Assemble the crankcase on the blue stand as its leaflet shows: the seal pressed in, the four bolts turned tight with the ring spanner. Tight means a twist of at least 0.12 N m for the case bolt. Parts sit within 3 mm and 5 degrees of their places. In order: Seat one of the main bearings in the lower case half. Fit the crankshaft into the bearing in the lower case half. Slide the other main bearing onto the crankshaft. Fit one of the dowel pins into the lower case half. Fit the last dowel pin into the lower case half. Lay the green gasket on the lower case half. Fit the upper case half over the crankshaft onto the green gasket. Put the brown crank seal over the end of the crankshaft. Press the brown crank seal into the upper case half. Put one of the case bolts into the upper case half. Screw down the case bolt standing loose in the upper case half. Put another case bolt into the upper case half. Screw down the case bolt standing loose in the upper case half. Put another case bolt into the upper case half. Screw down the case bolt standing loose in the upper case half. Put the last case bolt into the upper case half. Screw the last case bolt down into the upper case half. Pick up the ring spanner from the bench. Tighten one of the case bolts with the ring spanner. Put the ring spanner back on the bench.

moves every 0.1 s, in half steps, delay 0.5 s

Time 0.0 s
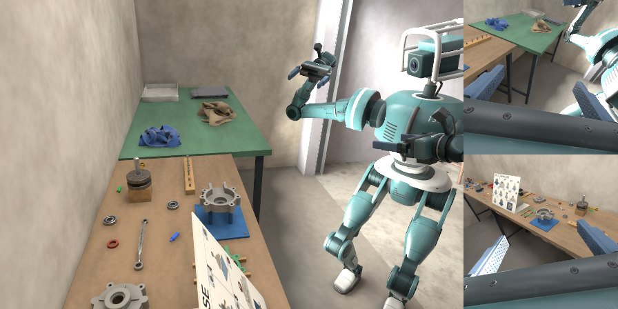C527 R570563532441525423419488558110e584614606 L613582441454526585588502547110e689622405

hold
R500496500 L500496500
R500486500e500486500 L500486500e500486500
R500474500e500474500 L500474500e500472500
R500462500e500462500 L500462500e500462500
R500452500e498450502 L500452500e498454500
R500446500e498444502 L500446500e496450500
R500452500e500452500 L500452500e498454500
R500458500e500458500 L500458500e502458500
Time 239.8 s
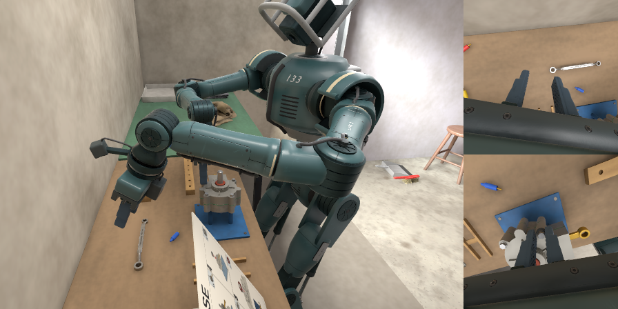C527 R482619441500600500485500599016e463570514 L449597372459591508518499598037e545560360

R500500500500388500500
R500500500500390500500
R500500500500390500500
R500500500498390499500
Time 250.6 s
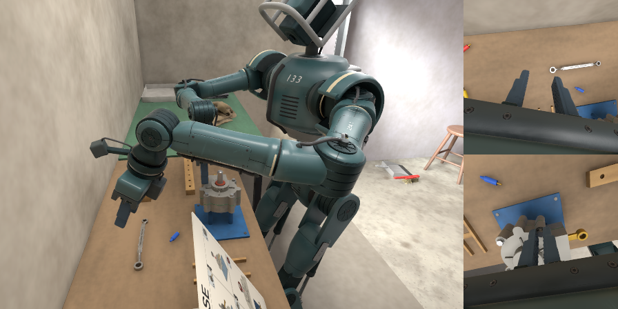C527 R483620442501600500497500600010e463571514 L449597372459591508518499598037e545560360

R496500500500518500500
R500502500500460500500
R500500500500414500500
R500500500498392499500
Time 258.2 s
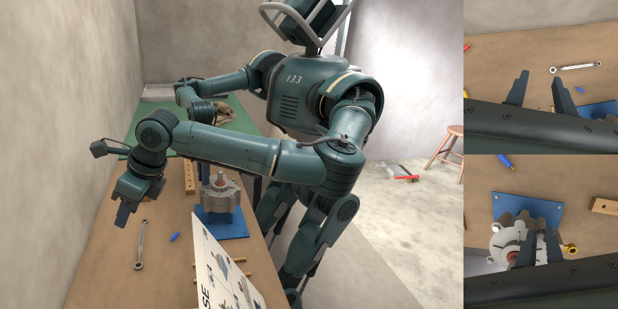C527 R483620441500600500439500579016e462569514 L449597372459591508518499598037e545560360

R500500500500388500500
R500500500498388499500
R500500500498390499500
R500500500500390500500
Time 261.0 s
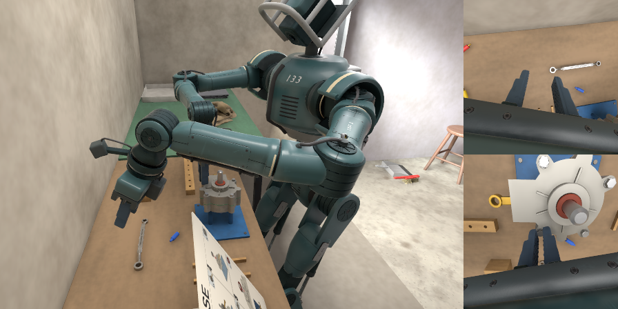C527 R482620442500600500531500405009e462563514 L449597372459591508518499598037e545560360

R501500496500610500500
R500500496500610500500
R500500496500612500500
R500500496499612502500
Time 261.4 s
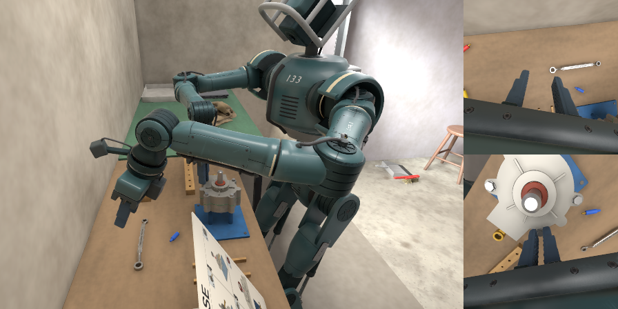C527 R482620442500600500453500412010e462564514 L449597372459591508518499598037e545560360

R498500495499612502500
R498500495499612502500
R496500494499610502500e503516499
R496500494499612502500
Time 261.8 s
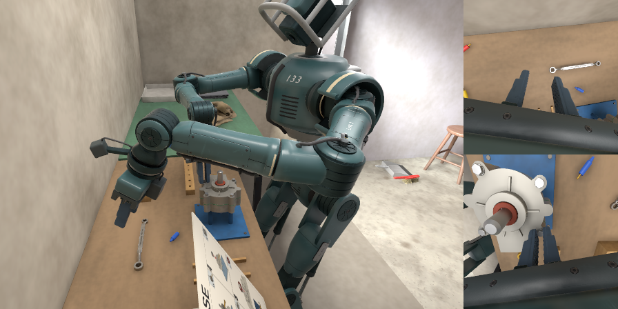C527 R483620442501600501404501473010e462566514 L449597372459591508518500598037e545560360

R495500496499612502500
R495500496499610502500
R495500496499610502500
R494500498499612502500
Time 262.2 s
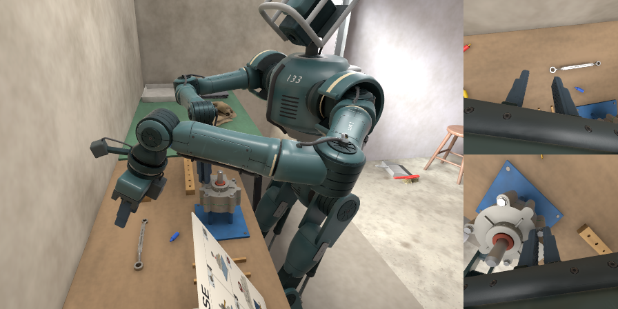C527 R483620442500600501414500550010e462567514 L449597372459591508518500598037e545560360

R494500498501612503500
R494500498501612503500
R494500498501612503500
R496500500499604502507
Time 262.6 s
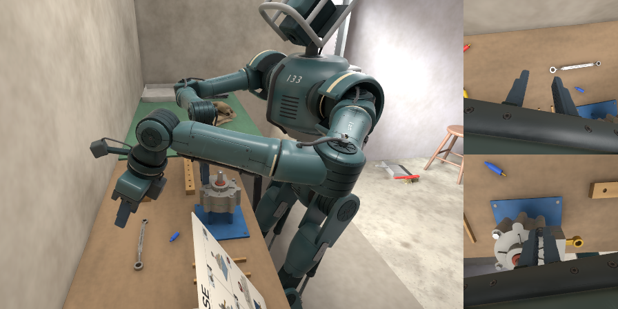C527 R483620442501600500476500597010e463570514 L449597372459591508518499598037e545560360

R496500499500566500500
R498502499500526500500
hold
R500498500
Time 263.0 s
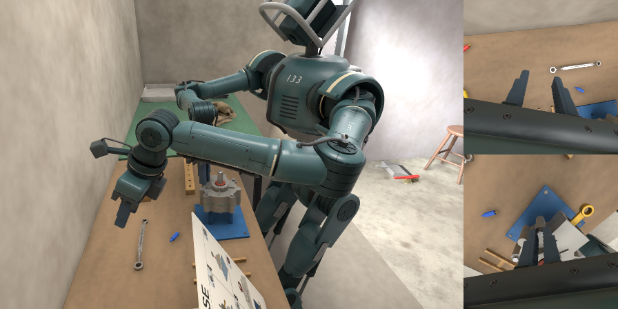C527 R483620442500600500554500584010e463572514 L449597372459591508518499598037e545560360

R500486500
R500474500
R500470500
R502472501
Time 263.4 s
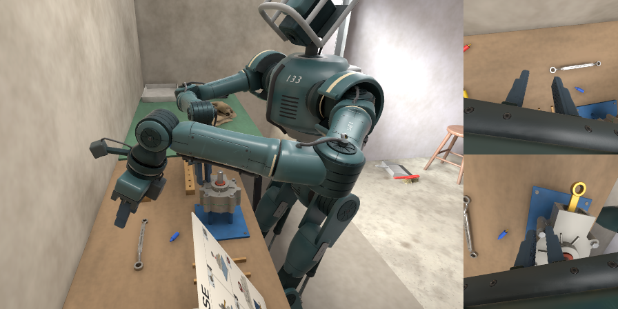C527 R483620441500600500582500557017e463574514 L449597372459591508518499598037e545560360

R502482501
hold
hold
hold
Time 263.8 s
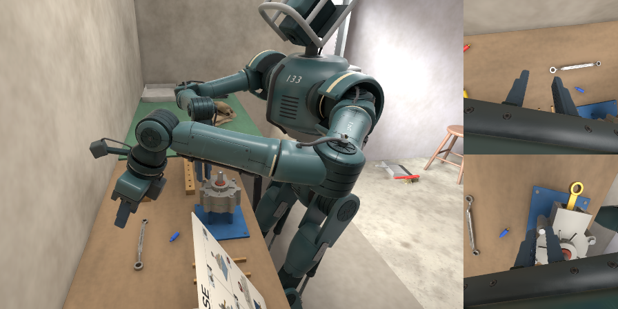C527 R482617441500600500582500557017e463573513 L449597372459591508518499598037e545560360

R494490515502490501523 L496506520497512497500
R488480534505480504500e488472523 L492512542495526491500
R478478565508468507500e481456553 L487520570493542486500
R469482589509460510500e480442572 L485524586492552484500
R464484600510454513500e483446586 L483528595490558481500
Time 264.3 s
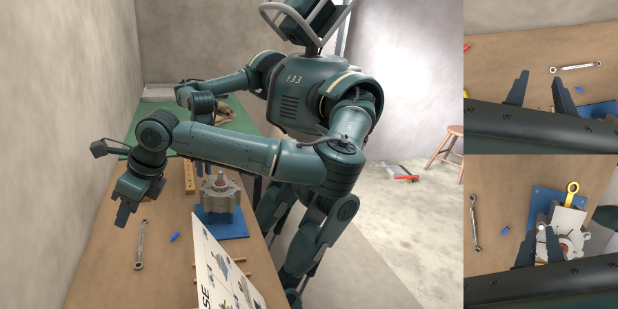C527 R483614441500600500582500557017e463571513 L449597372459591508518499598037e545560360

R465486602510452513500 L483528595490560481500
R465484602509450515500 L483526597487560484500
R463486602509450515500 L483526595484560487500
R462486599507450516500 L482526592483560489500
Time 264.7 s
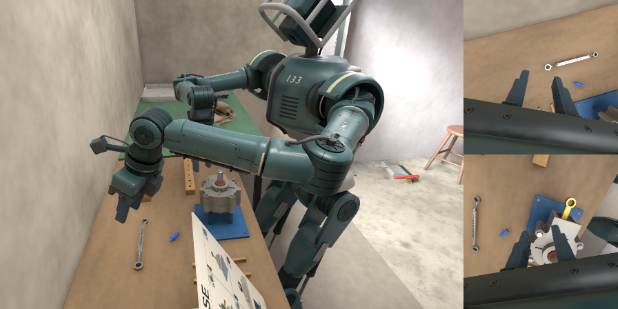C527 R480611449497600503574500567039e461566519 L447600380466593512535501594037e540560363

R464488600504450517500 L481528589483560489500
R465486598501450518500 L481528589482556491500
R465486598501450518500 L482528583483552493500
R464486595501450518500e573492635 L488528558487538495500
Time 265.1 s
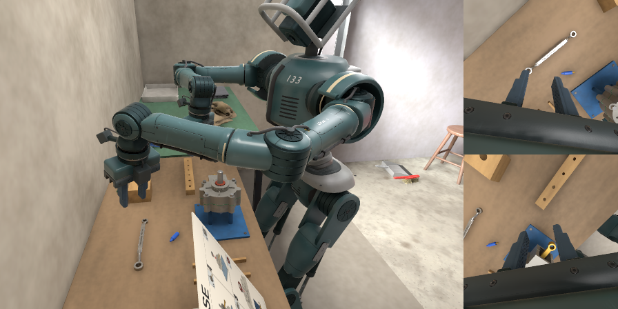C527 R473607470485599506546501589040e458558538 L444606400484598515571501570037e525561374

R468488591502452516500e586500629 L493526527493522497500
R475488572502462512500e579510599 L497516507
R482492549501474509500e564506567 L499506502500502500500
R490496526500486504500
